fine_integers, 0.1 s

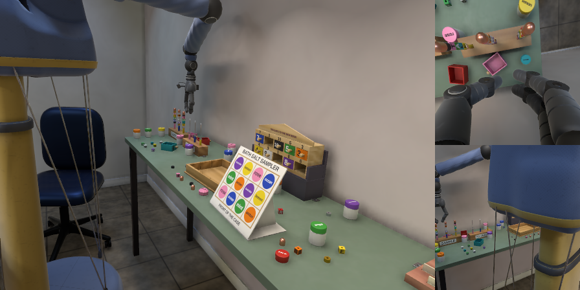R 825 77 172, -2 0 -100, 49 87 -1, 18, tips 0 -21 177, 15 19 178, -15 19 178. Base. Camera -338 -1343 442, 68 68 -26, 72 -70 4
82477,7740,17186,-7840,-30269,101,1767,0,-2125,17655,1517,1906,17781,-1517,1878,17762,0,0,0

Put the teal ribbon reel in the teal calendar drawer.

83771,10791,11665,-9722,-29884,33,1753,0,-2101,17618,1517,1901,17786,-1517,1915,17774,-2,7,5
